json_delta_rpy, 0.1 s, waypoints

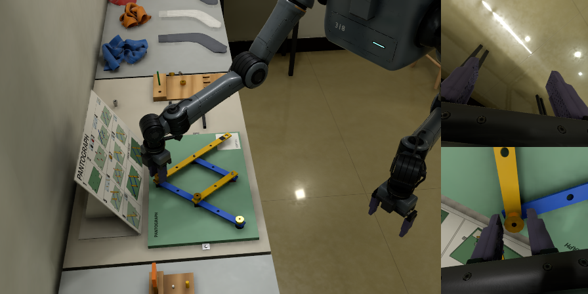R 603 -327 60, 0 -1 -100, -12 99 -1, 35. L 242 308 128, 0 0 -100, 0 100 0, 94. Base. Camera 1176 670 1220, -48 -56 -67, -76 65 0

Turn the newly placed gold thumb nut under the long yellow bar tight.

{"right": {"position": {"x": 1.1, "y": 0.1, "z": 0.5}, "rotation": {"roll": 0.6, "pitch": -0.3, "yaw": 38.7}}, "left": {"position": {"x": 0.5, "y": -0.1, "z": 0.2}}, "base": {"forward": -0.1, "left": -0.3, "turn_left": 0.0}}
